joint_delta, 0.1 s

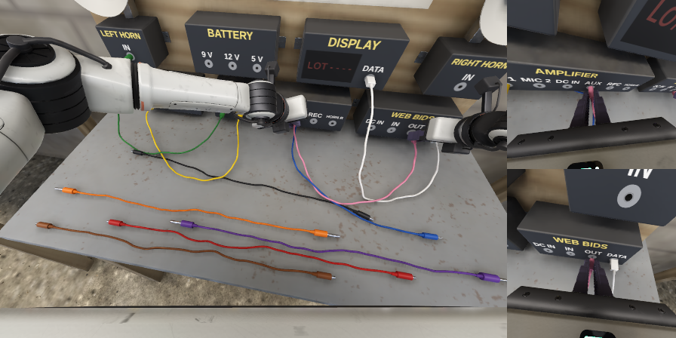R joints 103 78 -122 105 -130 41 -121, 565 -460 61, 66 -11 -74, -17 -98 0, 11. L joints 91 4 -112 75 -124 36 -85, 625 -121 59, 58 -42 -70, -16 -90 41, 12. Torso joints 320. Base. Head 0 54. Camera 143 0 480, 59 0 -80, 0 -100 0

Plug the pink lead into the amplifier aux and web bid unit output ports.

R497496500493492494507489 L500501500502497500502488 B500500500
